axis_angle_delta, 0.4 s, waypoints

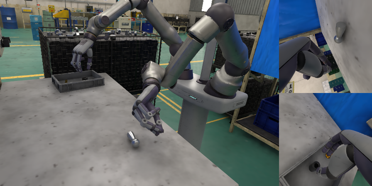R 630 -254 98, 0 0 -100, 91 42 0, 45, tips 16 21 137, 25 82 138, 6 82 138, -11 31 88. L 603 358 74, -4 90 -43, -100 -4 0, 0, tips 17 -45 137, 23 -57 138, 5 -55 137, -11 -29 80. Camera 939 746 405, -51 -76 -39, -84 53 6

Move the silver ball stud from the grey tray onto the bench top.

right gripper: 4.5; thumb: 0.0 0.0 0.0; index: 0.0 0.0 0.0; middle: 0.0 0.0 0.0; ring: 0.0 0.0 0.0
left position: 0.7 -0.2 0.5; rotation: -0.94 0.34 -0.05 9.6; gripper: 3.7; thumb: 0.0 2.3 0.0; index: 0.2 -2.2 0.0; middle: 0.0 -2.3 0.1; ring: 0.0 -0.2 0.8
